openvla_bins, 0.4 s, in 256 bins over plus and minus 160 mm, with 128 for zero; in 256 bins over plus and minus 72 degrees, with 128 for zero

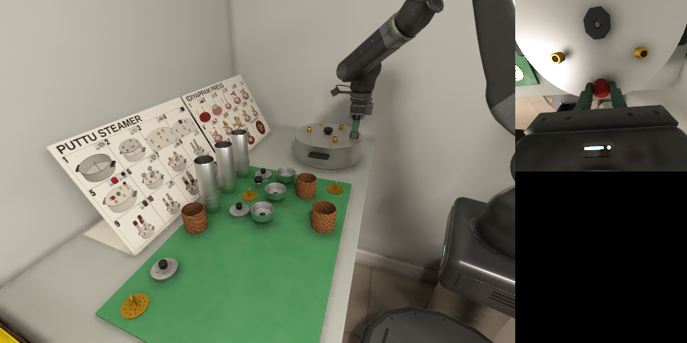R 354 -139 927, 4 86 51, 40 -48 78, 31. Base. Camera 468, -4 -86 -50

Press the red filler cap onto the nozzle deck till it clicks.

128 128 128 128 128 128 106 128 128 128
